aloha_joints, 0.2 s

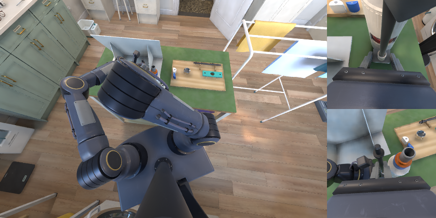R joints -71 60 -52 101 -30 35 98, 520 -69 158, 54 -46 -71, -65 -76 0, 10. L joints 5 81 37 56 -16 69 -102, 524 -71 18, -39 -59 -70, -83 55 0, 51. Torso joints 530. Base. Camera 28 -19 698, 36 -13 -92, -34 -94 0
[0.096, 1.421, 0.648, 0.978, -0.282, 1.205, -1.772, 0.46, -1.237, 1.053, -0.902, 1.763, -0.523, 0.614, 1.703, 0.10, 0.530, 0.000, 0.000, 0.000]

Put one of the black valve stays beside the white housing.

[0.096, 1.422, 0.646, 0.979, -0.285, 1.203, -1.772, 0.38, -1.236, 1.060, -0.901, 1.766, -0.522, 0.606, 1.707, 0.00, 0.529, 0.000, 0.000, 0.000]
